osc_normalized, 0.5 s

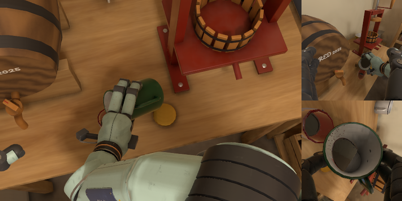R 586 112 119, 70 -38 -60, 57 -20 80, 80, tips 0 -54 176, 15 49 178, -15 48 178. L 525 376 400, 62 -73 -28, -74 -67 11, 152, tips 0 92 177, 15 -91 178, -15 -91 178. Camera 333 124 939, 29 -7 -95, -23 -97 0

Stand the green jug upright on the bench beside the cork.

[0.145, -0.091, 0.085, 0.360, 0.100, 0.007, 0.14, 0.000, 0.000, 0.000, 0.000, 0.000, 0.000, 0.000, 0.000, 0.000, 0.000, 0.000, 0.000, 0.000, 0.000, 0.000, -1.00, 0.000, 0.000, 0.000, 0.000, 0.000, 0.000, 0.000, 0.000, 0.000]
